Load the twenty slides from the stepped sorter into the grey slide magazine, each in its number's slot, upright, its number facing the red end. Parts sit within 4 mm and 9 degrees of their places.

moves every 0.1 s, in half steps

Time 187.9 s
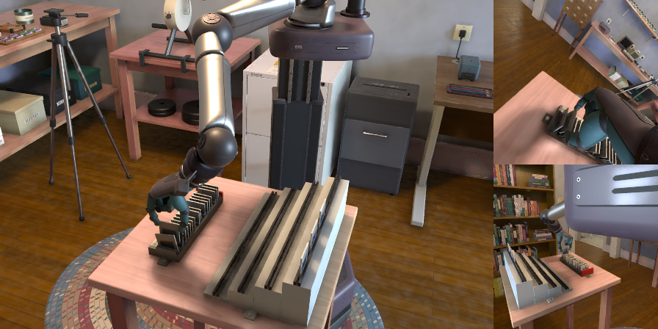C530 R461658456500600500406500534029t515516624i515576625m506544566r490542559l479541553e482575531

hold
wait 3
R504500502
hold
hold
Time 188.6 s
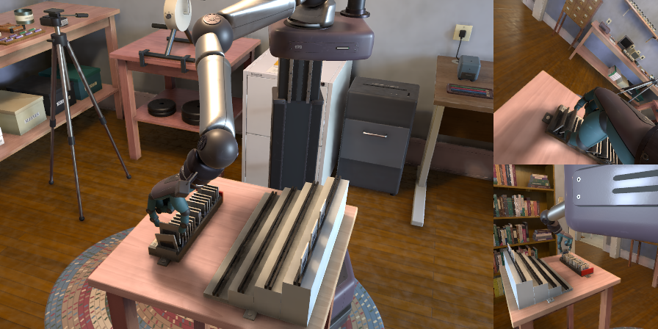C530 R461658456500600500406500534029t515516624i515576625m506544566r490542559l479541553e482575531

hold
Rt500509499i501492499
R502502501t500511499i501489499m500501498r499501498l500500499
R502504501t500512499
R503508503m500501498l500500498
R503512503i501489498
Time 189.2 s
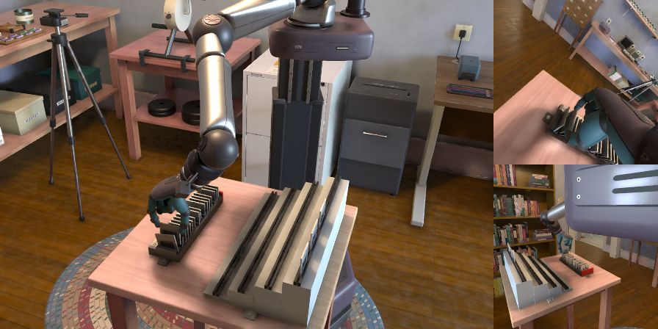C530 R461659456500600500406500534029t515517624i515576626m506545564r490543557l478541552e482575531

R501514503t501511498m500500499r500501499
R502514501
R502514501
R502514501
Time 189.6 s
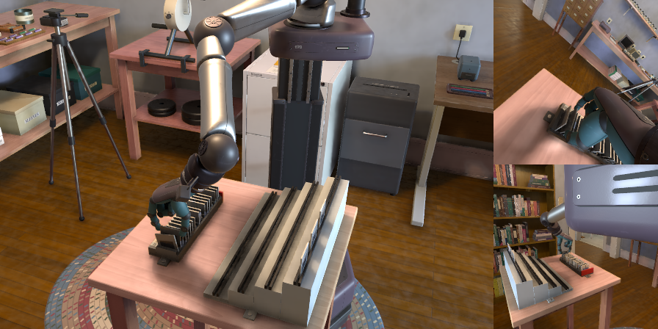C530 R461661456500600500406500534029t515517624i515576625m507545563r490543556l478541551e483576531

R501516503
R501516503
R501516503
R501514503
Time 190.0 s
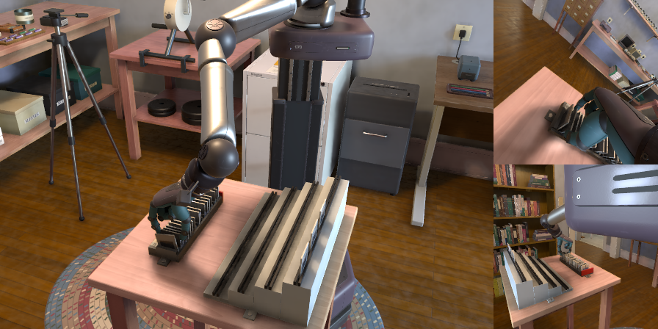C530 R461664456500600500406500534029t515517624i515576625m507545563r490543556l478541551e484578530

hold
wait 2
Rt501509499i501491499
R500498500t500504500i500497500e499504502
R502488501t500499500i500501500
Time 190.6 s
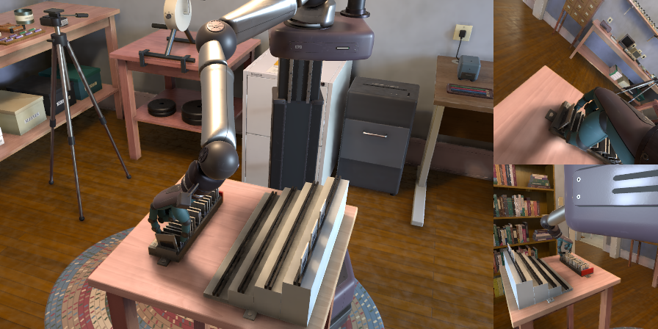C530 R461665456500600500406500534029t515516624i515577625m507545563r490543556l478541551e484578530

R506476501500498500500t500497500i500503500
R523454501500488500500t500497500i500503500
R546436500500476500500
R579418499500458500500m500499503r500498502l500499501
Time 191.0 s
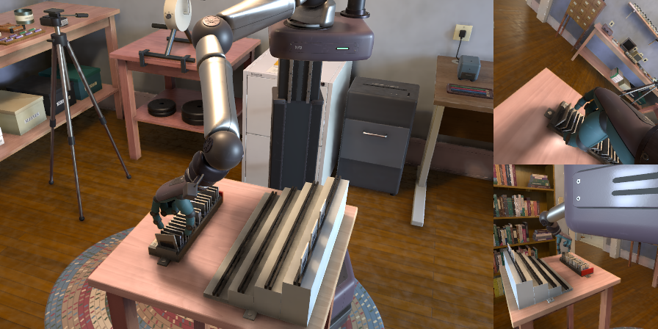C530 R465658456500600500404500529034t515514624i515580626m507545563r490543556l478541551e481575532

R604408496500444500500m500500506r500499503l500499503
R630404496500430500500m500500506r500498507l501497504e469432522
R645408496501422498500m500500506r500500505l501499506e479434515
R656418497501416498500m500499505r500500504l501500504e489440506
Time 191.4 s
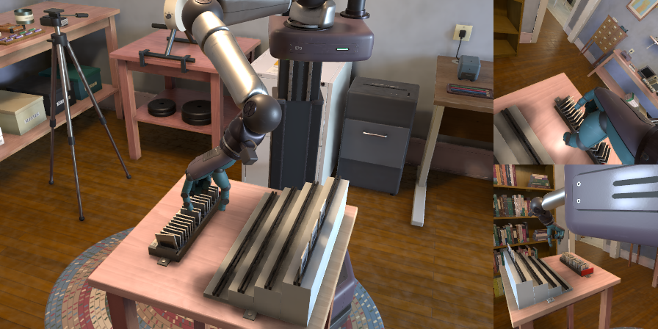C530 R485642455500600500400500491034t515513624i515580626m507544570r490541562l479539555e475564536

R661432495501412498500m500499504r500500502l500500502e500450496
R661456495500412500500r500500502l500500502e507462488
R657478495500416500500e512476483
R646492495500422500500m500500501r500499501e516482478
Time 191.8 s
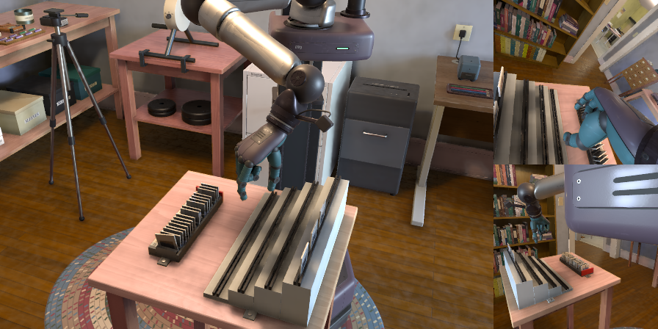C530 R512632454499600500418500442034t515513624i515580626m506543574r490542565l478539559e476556534

R634498496501428498500r500499501l501500501e519486476
R619500496501436498500e518494479
R601500497499444497500
R583502498498454499500
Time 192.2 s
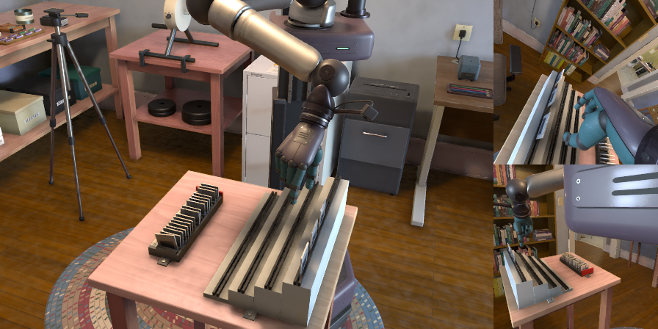C530 R534632453500600501448500415034t515513624i515580626m506543574r490541566l479539559e479555530

R564502499498464499500
R545504502500474500500
R528508501501484498500
R514510502
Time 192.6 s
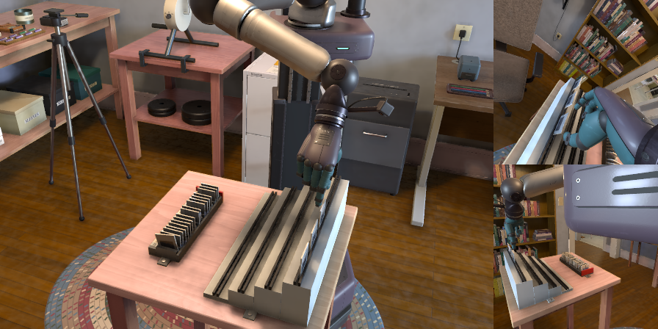C530 R543632452500600500464500407034t515513624i515580626m506543574r490541566l479539559e481554528

R504510502
R501508503
hold
hold
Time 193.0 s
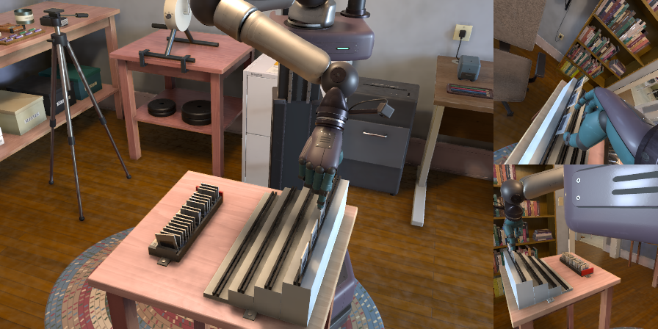C530 R544634452500600500465501406034t515513624i515580626m506543574r490541566l479539559e482555528

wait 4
R499502502
hold
hold
R499510502
R498520504500498500500e499516502
R499532502
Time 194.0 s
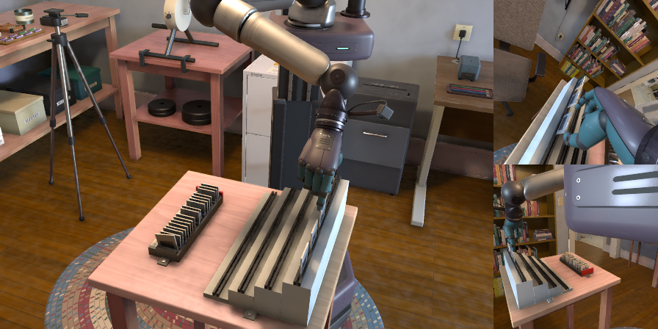C530 R544635452500600501465501406034t515513624i515580626m506543574r490541566l479539559e482556528

R499536502
R499532502
R499524502t500505500i500495500
R499514502
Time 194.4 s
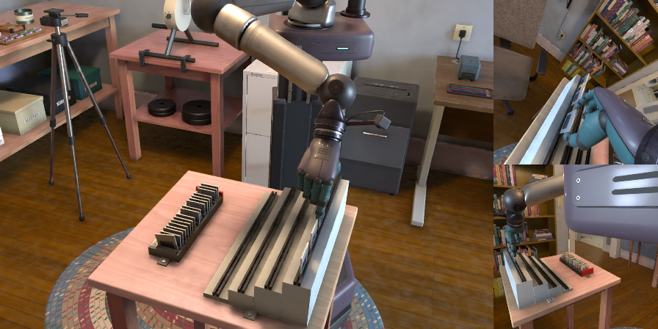C530 R543641452500600501466501406033t515514624i515579626m506543574r490541566l479539559e482560528

Rt500505500i500495500
R501502503t500502500i500498500
R501500503t500506499i501493499m500500498r500500499l500500498
R499492502m500500497r500500497
R497484503499502502500t500507499i501492499m500500497l501500497
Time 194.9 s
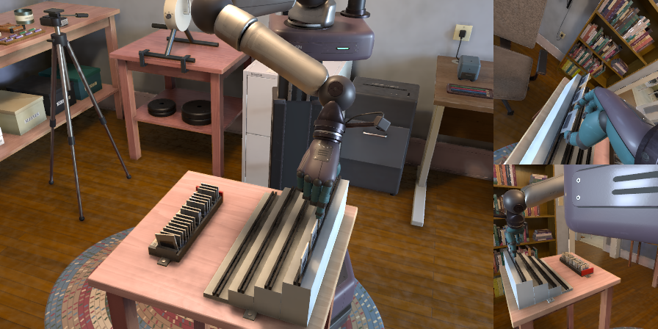C530 R543641452500600501466501406029t515516624i515576625m506543573r490541564l479539558e482560528

R477476508499514502500m500500497r500500497
R454474515500528500500m500500497r500500497l501501498e481490520
R421480527500548500500t501507499m500500497l500500498e471496531
R394490535500564500500m500500497r500500497l500500498e466498538
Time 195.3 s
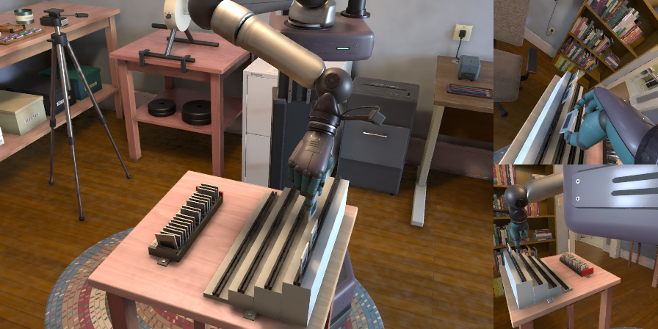C530 R537637454500600500453500412029t515516624i515576625m507544569r490541561l479540555e479558530

R371496543500578500500e468500541
R355500545500588500500m500501498r500501498l500501499e465506546
R347500548499592502500e467508547
R344502551499594502500e469514548
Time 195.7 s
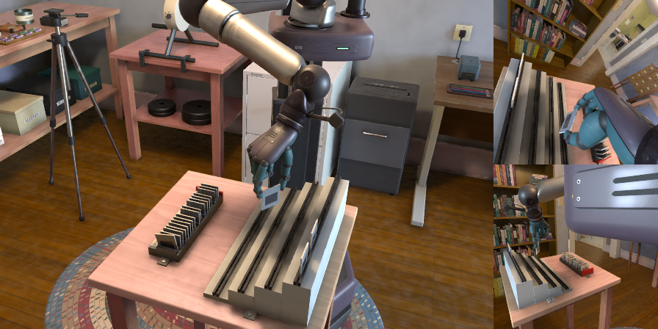C530 R513636462501600500417500445029t515516624i515576625m507544566r490541559l479540554e473559538

R348502551502592501500
R353504548502590501500
R366518543502582501500e486520529
R380534538501574503500e490530524
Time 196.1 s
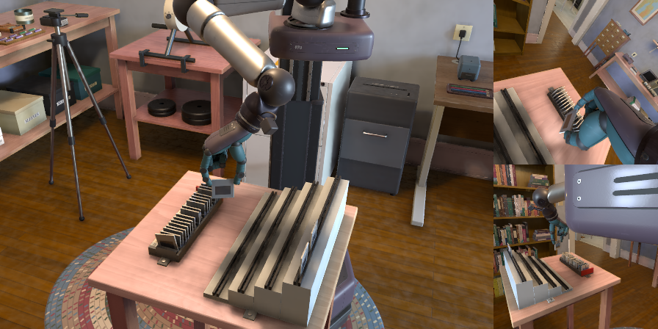C530 R487637470501600500400501496030t515516624i515576625m507545566r490541559l479540553e469562545

R399556533499562502500
R417572528499550502500
R440582522500538500500
R459582515500526500500
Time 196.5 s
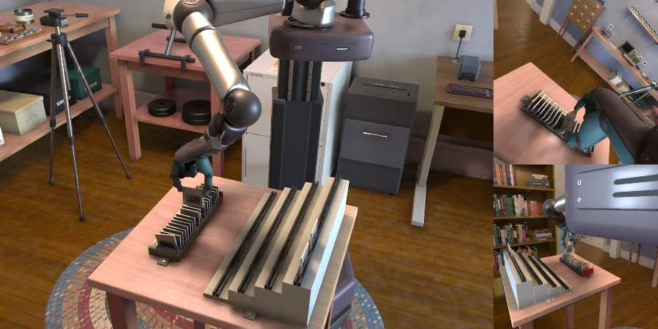C530 R471648475500600500404500528030t515516624i515576625m507545566r490541559l479540553e469569548

R477568508
R491550505499506502500e509526495
R498528504e505518498
hold
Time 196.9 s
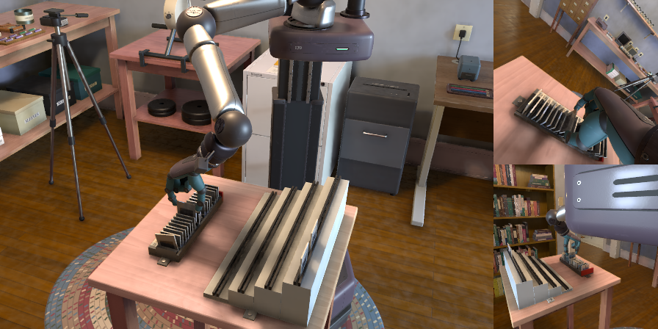C530 R468658475500600500406500535030t515516624i515576625m507545566r490541559l479540553e471575547

hold
hold
Rt501509499i501491499m500500499r500501499l500501499
R503504503t501511499i501489499m500500498
R503506503t501512499m500500498r500501498l500501498
